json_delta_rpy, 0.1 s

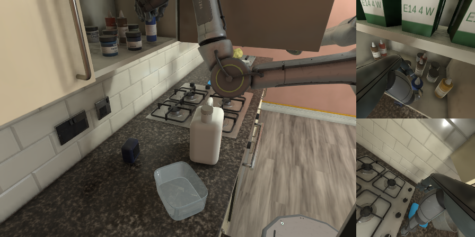R 688 -496 336, 0 0 -100, 100 0 0, 114, tips 18 -13 147, 25 124 148, 5 125 149, -15 125 145, -33 123 122. L 842 179 541, 40 -51 -76, -78 -62 0, 18, tips 18 -30 147, 18 -79 149, 8 -53 75, -12 -49 67, -26 -49 61. Camera 405 899 624, 36 -78 -50, -91 -41 -1

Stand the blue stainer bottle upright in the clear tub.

{"right": {"position": {"x": -0.4, "y": -0.1, "z": 0.2}}, "left": {"position": {"x": -17.8, "y": 3.9, "z": 1.0}, "rotation": {"roll": 0.0, "pitch": -0.1, "yaw": -1.4}, "grip": 0.02, "ring": {"ring_x": 0.4, "ring_y": -1.7, "ring_z": -0.4}}}
